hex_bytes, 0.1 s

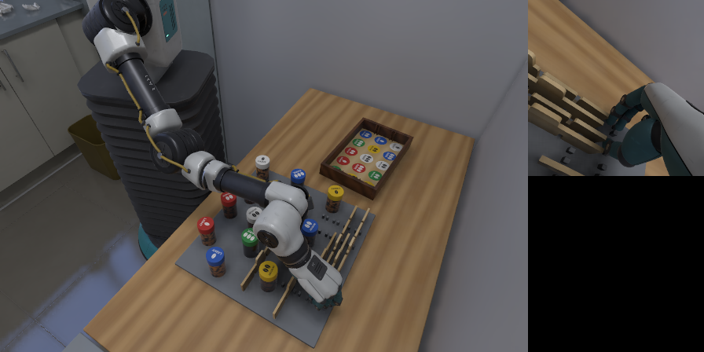R 119 716 326, 0 100 0, 86 0 -51, 17, tips 15 30 125, 24 63 125, 6 63 126, -10 40 66, -21 39 59. Base. Camera 757, 0 72 69, 100 0 0

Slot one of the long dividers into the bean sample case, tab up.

7F28037CF800800800E1580683F7ED7FA7F57F38007DF7F3800800800800800800800800800
